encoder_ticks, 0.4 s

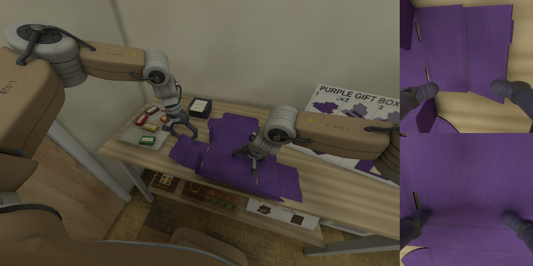R joints 94 1 -108 77 -64 -16 71, 497 -56 16, 38 6 -92, -10 100 2, 82, tips 0 -49 145, 0 49 145. L joints 112 30 -117 90 -62 19 62, 457 221 91, 5 -17 -98, 2 98 -17, 54, tips 0 33 138, 0 -37 138. Torso joints 427. Base. Head 19 45. Camera 103 27 519, 67 23 -71, 33 -94 0
3118,2054,819,2925,1318,1867,2857,82,0,-49,145,0,49,145,3326,2385,713,3076,1344,2266,2751,54,0,33,138,0,-37,138,427,0,0,2048,2268,2560

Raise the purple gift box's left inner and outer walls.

3106,2043,805,2907,1321,1871,2843,79,0,-49,146,0,48,147,3238,2413,674,3043,1411,2212,2690,59,0,38,137,0,-38,138,427,0,0,2048,2267,2560
